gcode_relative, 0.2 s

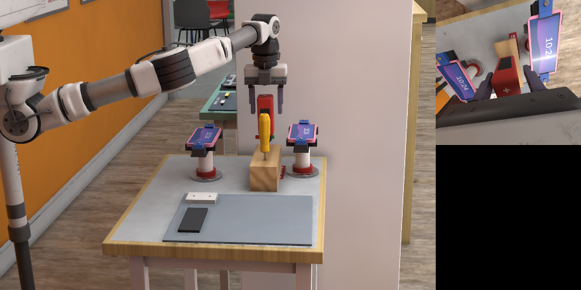R 784 333 188, 1 1 -100, 100 -4 1, 62. Base. Camera 859 -1476 665, -11 95 -30, 99 11 -3

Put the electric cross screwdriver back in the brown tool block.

G91 G1 X-0.2 Y-0.2 Z26.8
